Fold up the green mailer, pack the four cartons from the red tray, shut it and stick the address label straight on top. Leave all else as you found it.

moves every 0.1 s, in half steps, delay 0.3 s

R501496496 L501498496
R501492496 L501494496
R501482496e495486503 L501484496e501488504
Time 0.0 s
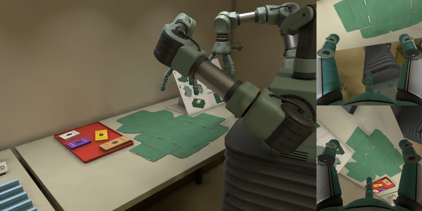C520 R577578582500600500452500412142t500418647i571541647m429541647e646513564 L525577514500600500548500588142t500582647i571459647m429459647e512529445

R501466496e495470503 L501466496e501472504
R501450496e493454502 L501450496e501454504
R501438496e494446500 L501438496e505444504
R501436496e492444499 L501436496e505444504
R501436498e494446500 L501438498e505446504
R501442498e493448502 L501444498e503450505
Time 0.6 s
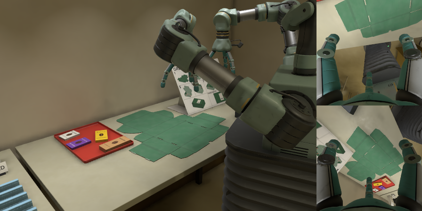C520 R577573582500600500452500412142t500418647i571541647m429541647e646509563 L525573514500600500548500588142t500582647i571459647m429459647e513525445

R501446498e495450503 L501448498e501450504
R501448496e495448503 L501446496e501450504
R501448496e495448503 L501446496e499450504
R501444496e495446503 L501444496e501448504
R501442496e495446503 L501444496e501448504
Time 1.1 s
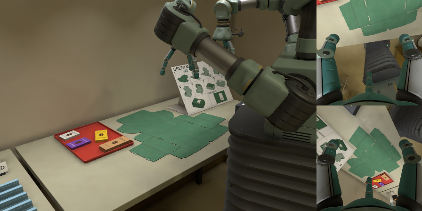C520 R577561582500600500452500412142t500418647i571541647m429541647e645497563 L525560514500600500548500588142t500582647i571459647m429459647e513513445

R501450496e494450504 L501452496e497452503
R501464496e496462507 L501464496e494466504
Le496482505
hold
R501496498
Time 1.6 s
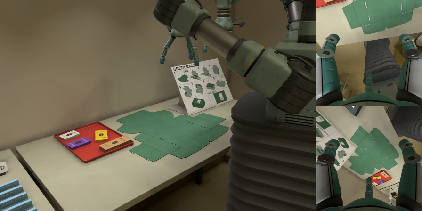C520 R577549582500600500452500412142t500418647i571541647m429541647e646485563 L525549514500600500548500588142t500582647i571459647m429459647e513501445

hold
hold
hold
L507500446494494467500
L513502393488490433500
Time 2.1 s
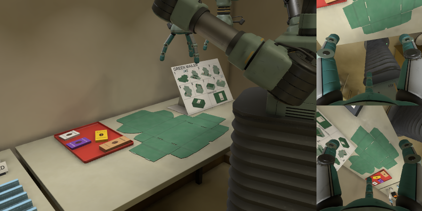C520 R577548582500600500452500412142t500418647i571541647m429541647e646483564 L525547514500600500548500588142t500582647i571459647m429459647e512499445

L518488346486486401500
L521466328488488387500
L519434328496488381500
L515412335503488379500
L501390351513486380500
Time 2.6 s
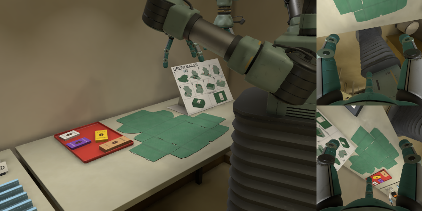C520 R578548582500600499452500412142t500418647i571541647m429541647e646483564 L528547501530595495542491590142t500582647i571459647m429459647e502506434

L486380367523484383500
L471372388530478392500
L463370404536472400500
Re491500501 L464362423535468410500e514562389
L468354437534466419500e519540401
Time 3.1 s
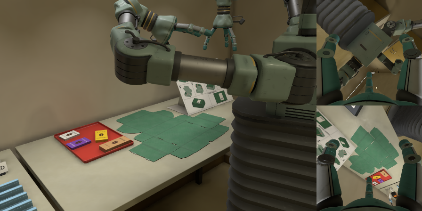C520 R577547582500600500452500412142t500418647i571541647m429541647e646483564 L531528468592539504512461591142t500582647i571459647m429459647e488532401

L473348452531464424500e520522416
L476346463523464428500e522514425
L474352475514462429500e521502433
L469360484504462430500e522494438
Re492504499 L463384497493464431500e523490440
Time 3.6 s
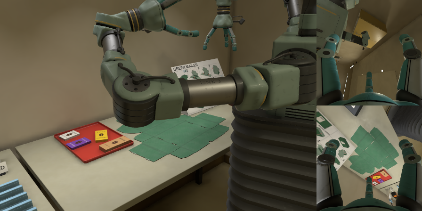C520 R577547582500600500452500412142t500418647i571541647m429541647e646483564 L524497453592473528462447576142t500582647i571459647m429459647e491545377

L460404508480464431500
L457438522468466435500
L458470533457466438500
L460508540449466444500
L463540543439466449500
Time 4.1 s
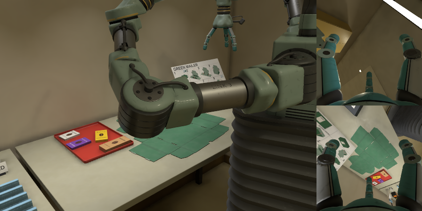C520 R577547582500600500452500412142t500418647i571541647m429541647e646483564 L516468451557433548422476558142t500582647i571459647m429459647e496544364

L465576543431464453500
L464604541425464457500
L464634533422462462500e548444442
L467658525417460465500e541444456
L476688517409464469500e527460475
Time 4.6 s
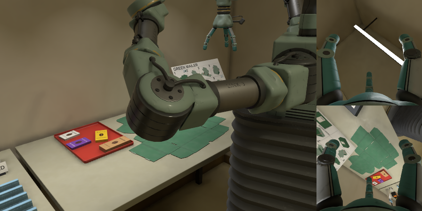C520 R577547582500600500452500412142t500418647i571541647m429541647e646483564 L505471460514445582411529535142t500582647i571459647m429459647e503539352

L484708510402472473500
L490722493394480477500
L492726472389486479500
L490720444386492482500
L486704420387498487500
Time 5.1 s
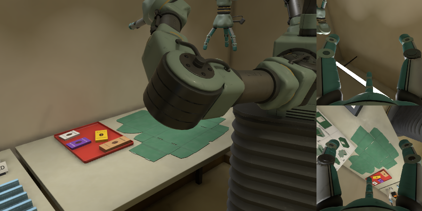C520 R577547582500600500452500412142t500418647i571541647m429541647e645483564 L498503466483496598419557488142t500582647i571459647m429459647e511530343

L484678394385504493500e479466539
L480648378387512498500
L479610376394518502500
L480578386408522504500
L485542422438516503500
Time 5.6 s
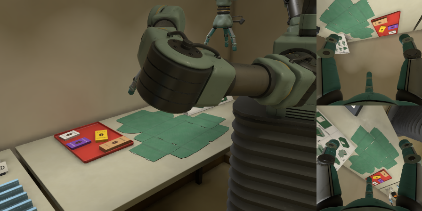C520 R577547582500600500452500412142t500418647i571541647m429541647e645483564 L495556454481576562428532439142t500582647i571459647m429459647e507525348

hold
hold
hold
hold
hold
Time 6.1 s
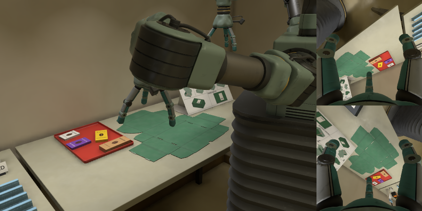C520 R577547582500600500452500412142t500418647i571541647m429541647e646483564 L491573432484598513421495439142t500582647i571459647m429459647e505519354

hold
R503496497
L504496499
hold
hold
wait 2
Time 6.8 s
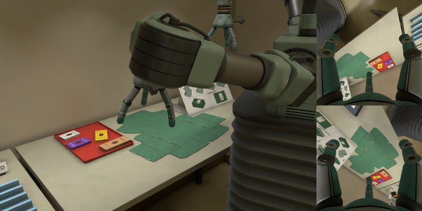C520 R577547582500600500452500412142t500418647i571541647m429541647e646483564 L491574432484598511421494440142t500582647i571459647m429459647e504519355

hold
R503498497499500502500
R502498494497500503500
R502498492494498506500e504502501
R501498490491498508500e506500500
R500498485490498512500e511502499
R498500480488498513500e514506502
R497498478484498518500e520510502
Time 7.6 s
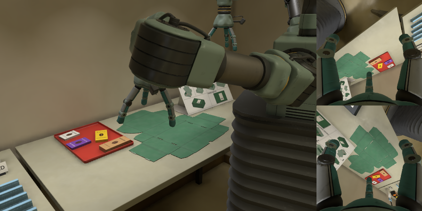C520 R577547581499600498452498412142t500418647i571541647m429541647e647483564 L491573432484598511421494440142t500582647i571459647m429459647e504519355

R495498475481498519500e522512503
R494496473480498523500e526514504
R491492468479498527500e530516503
R488488467475498532500e534518505
R484484465472500535500e536520505
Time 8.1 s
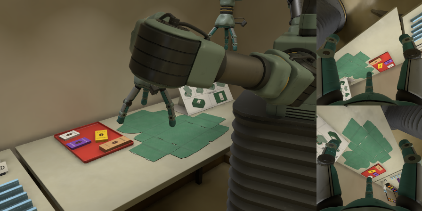C520 R576547577488599488455484412142t500418647i571541647m429541647e651484564 L491574432484598511421494440142t500582647i571459647m429459647e504519355

R482480465471500537500e536524505
R479474466470502541500e538528506
R477468467470504543500e540532506
R474460471468508547500e540534506
R473454473466510548500e539538508
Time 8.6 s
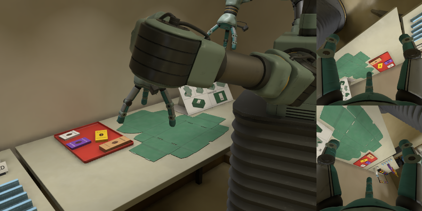C520 R572545570467589470462458417142t500418647i571541647m429541647e659488564 L491573432484598511421494440142t500582647i571459647m429459647e504519355

R473448479465514550500e539542508
R473442487463516549500e539546510
R474438496461520550500e536550512 L501498498
R475434505459522550500e534552513
R479434514458526547500e532556512
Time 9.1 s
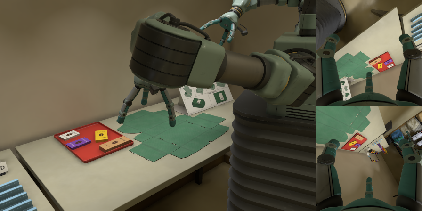C520 R566536563438564454477430433142t500418647i571541647m429541647e669496565 L491573432484598511421494440142t500582647i571459647m429459647e504519355

R479438525456528545500e527556513
R483444534456532540500e525562514
R485452541452534537500e518562516
R487462548450534530500e515564518
R487478553448534523500e509564518
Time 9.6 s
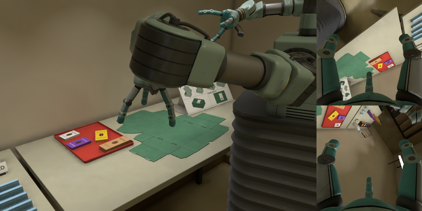C520 R559522565414523454497409460142t500418647i571541647m429541647e676507567 L491573432484598511420494440142t500582647i571459647m429459647e504519355

R485492554446532516500e502564520
R482510549446530510500e498566520
R478526543444526503500e488566524
R474544534445524495500e486564523
R470560522447518487500
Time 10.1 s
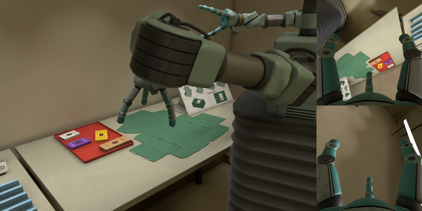C520 R555514577404490476512401494142t500418647i571541647m429541647e680520571 L491573432484598511421494440142t500582647i571459647m429459647e504519355

R465576505450514478500
R459590489457508470500
R453602468464502461500e457556530
R454608447477494455500
R457610430489486450500
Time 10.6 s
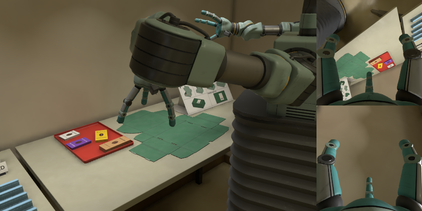C520 R549524585401489497510405531142t500418647i571541647m429541647e677533575 L491573432484598511421494440142t500582647i571459647m429459647e504519355

R465602419504478449500e436540528 Le500500500
R474594418516472449500e432530529
R482584419528466450500e428514527
R489580417535460450500e423506526
R500568429540460454500e428498523
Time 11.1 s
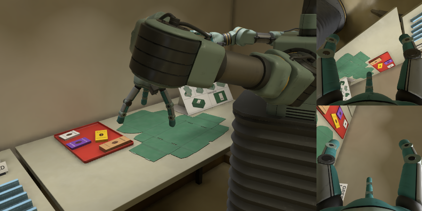C520 R540548575402520493479414546142t500418647i571541647m429541647e667543581 L491573432484598511421494440142t500582647i571459647m429459647e504519355

R508558435543458457500e429490519 Le499502504
R516550444544456460500e432484516 Le499504502
R522542450546454462500e433480512
R527534460545454464500e438474510 Le499498504
R531528468544454466500e439472508
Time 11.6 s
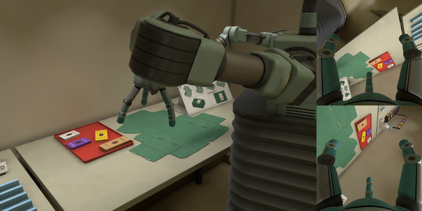C520 R538566558420555478441420513142t500418647i571541647m429541647e653545585 L491574432484598511421494440142t500582647i571459647m429459647e504519355

R535522477544454468500e442468505
R535514484543456470500e447462502
R534508492541456471500e453462502
R534504498538460474500e456464499
R533498502535462476500e461464498
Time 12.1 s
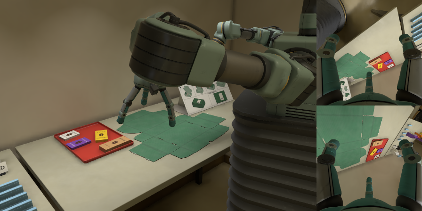C520 R544574550446581478426441466142t500418647i571541647m429541647e641539587 L491573432484598511421494440142t500582647i571459647m429459647e505518355

R532496506535464477500e466460495
R529494509532466479500
R526490510529470480500
R522486511526474483500
R520486511522478484500
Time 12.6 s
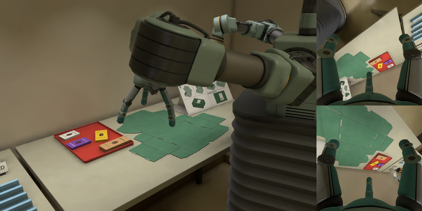C520 R552576550468594490434470432142t500418647i571541647m429541647e633531587 L491573432484598511420494440142t500582647i571459647m429459647e505518355

R518488510519480487500
R514490509516484490500
R513492506513488492500
R509492505508492494500
R506494502506494496500
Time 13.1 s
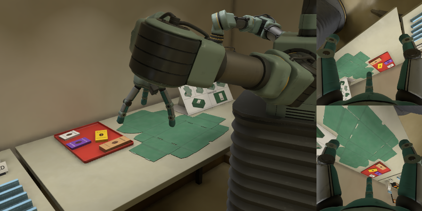C520 R556575553480598502445491417142t500418647i571541647m429541647e628525586 L491573432484598511421494440142t500582647i571459647m429459647e505519355

hold
hold
hold
B498500495
B493499482
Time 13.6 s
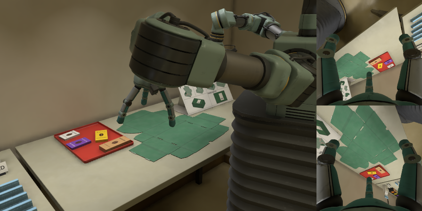C520 R558573554485598508452500412142t500418647i571541647m429541647e627523586 L491573432484598511421494440142t500582647i571459647m429459647e505519355

R504496499 B486499465
B480499449
B475499438
B472498432
B472498432
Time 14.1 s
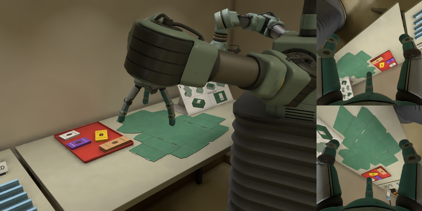C520 R565574556486599509448501415142t500418647i571541647m429541647e636523584 L492574437485598512418494444142t500582647i571459647m429459647e503519359

B474498436
B479499446
B485499460
B491500478
hold
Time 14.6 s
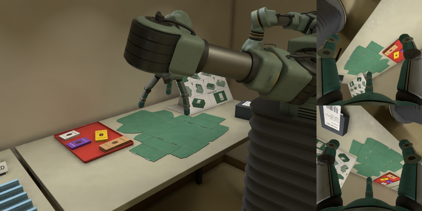C520 R606573557488598512429500429142t500418647i571541647m429541647e680523568 L507573458487598515407494464142t500582647i571459647m429459647e498519381

hold
hold
hold
hold
hold
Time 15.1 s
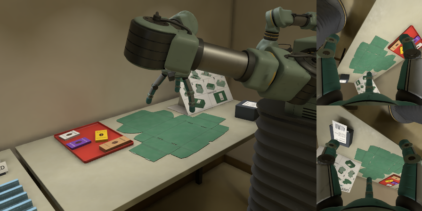C520 R618573556489599513424500435142t500418647i571541647m429541647e693523561 L512574465489598516404494472142t500582647i571459647m429459647e497519388

hold
hold
hold
E508500
E531501
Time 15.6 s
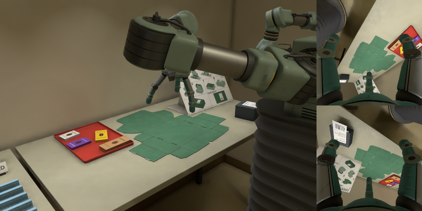C520 R618573556489598513424500435142t500418647i571541647m429541647e693523561 L512573464489598516404494471142t500582647i571459647m429459647e498519388

E564502
E598503
E620503
E625504
E612503
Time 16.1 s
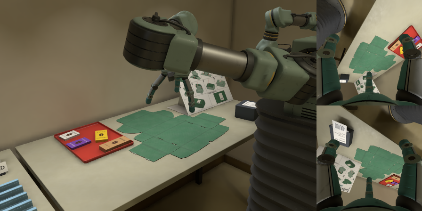C520 R618573556489599513424500435142t500418647i571541647m429541647e693523561 L512573465489598516404494471142t500582647i571459647m429459647e498519388

E582503
hold
hold
hold
hold
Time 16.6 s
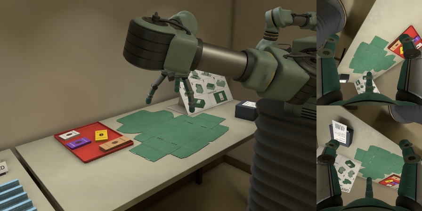C520 R618573556489599513424500435142t500418647i571541647m429541647e693523561 L512573465489598516404494471142t500582647i571459647m429459647e498519388

hold
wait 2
R466534505497506500500 L504524517498494499500
R429572512494512498500 L508550536498490496500
R399604519493518496500 L508574552495486493500
R390610524493518496500 L509580557495484493500
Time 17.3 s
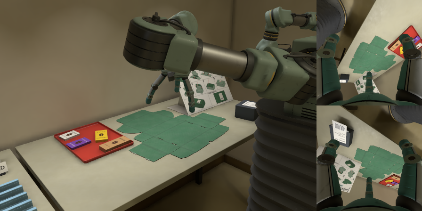C520 R618573556489599513424500435142t500418647i571541647m429541647e693523561 L512573465489598516404494471142t500582647i571459647m429459647e498519388

R390610521494520498500 L509580557495484493500
R392608518493520499500 L513576553497484495500
R393608517493520499500 L514576551497484495500
R395608518494520498500 L513576553497484495500
R394608519494518498500 L511578554497484495500
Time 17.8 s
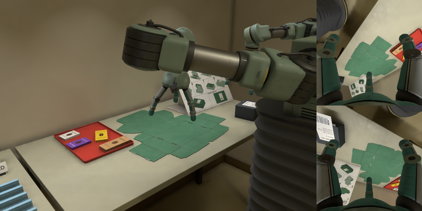C520 R599593560493599509417499444142t500418647i571541647m429541647e673531566 L513588475492599512407497463142t500582647i571459647m429459647e495522401

R392610521494518498500 L510578556497484495500
R390610521494518498500 L510578556495484496500
R392608521494520498500 L511576554495484496500
R399604519495520496500 L511576554495486496500
R411596518495518496500 L510576553495486496500
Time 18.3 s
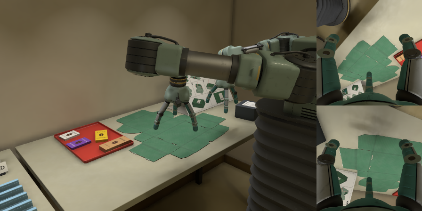C520 R578614564496600505411499455142t500418647i571541647m429541647e647546565 L515603485494599508412499453142t500582647i571459647m429459647e494531417

R434582512498512499500 L511578554495484496500
R458568509 L511578554495484496500
R481558507 L513576556495484496500
R492548506 L513572553495486496500
R497530503 L511550536497490497500
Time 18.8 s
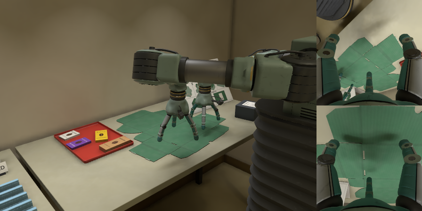C520 R556637568501600500405501468142t500418647i571541647m429541647e622562554 L517620497497600503418500443142t500582647i571459647m429459647e497541433

R503518500500500500500 L506524518
R503518500
Rt500502501i498501501
Ri497501501
Ri497502501
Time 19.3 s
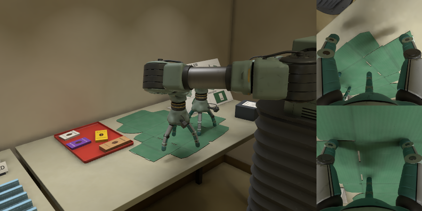C520 R552646570500600500405500469142t500417646i573540646m430540647e616568549 L519636508500600500424500435142t500582647i571459647m429459647e502550445

Rt500503501i496502501m498501499
hold
Rt500504501i495503501m498502499 L499500502
hold
Rt500504502
Ri494503501 L500498503
Rt500505503i494503502m498501500
Rt500505502
Ri493503502
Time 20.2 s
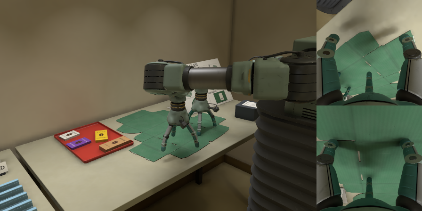C520 R552646570500600500405500469142t500417646i573540646m429541646e616568549 L519636508500600500424500435142t500582647i571459647m429459647e502551445

R501516498
R505516494
R512516484500502500500t500505502i493503502
R523516467i493502502
R537516445500506500500m499501499
R551516425500508500500t500504501
R560516415i496499501m502500500
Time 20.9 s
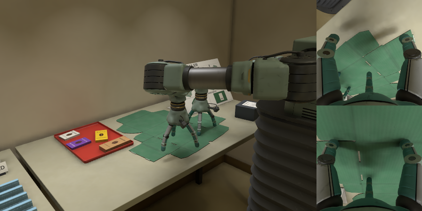C520 R552646569500600500405500469142t500418647i571542646m428541647e617568549 L519636508500600500424500435142t500582647i571459647m429459647e502551445

R563516414500506500500i497499501e553500527
R563518414502506501500t500502501i499497501e544498522
R562518416500506500500i501495501m502499501e538500517
R562518416500506500500i502494501
R555518424500506500500t500502501i503493501
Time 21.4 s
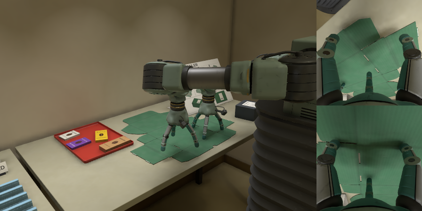C520 R560646557500600500404500472142t500420647i565548647m427542646e628566556 L519636508500600500424500435142t500582647i571459647m429459647e502551445

R548516435i504493501
R536508455t500502501i504493501m502499501
R523492473i504493501
R507478495502502501500i503492500
R486466517t500502500i503492500
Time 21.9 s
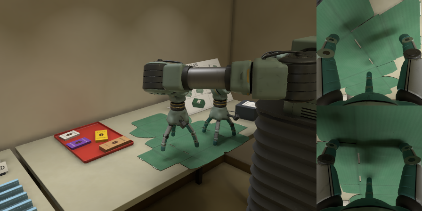C520 R569646543500600500403500476142t500418647i566547647m428541646e634564559 L519636508500600500424500435142t500582647i571459647m429459647e502551445

R466464537t500500499i501498499
R450472552t500498499i500503499m499500500
R451492550
R463512540i500503500
R479530521
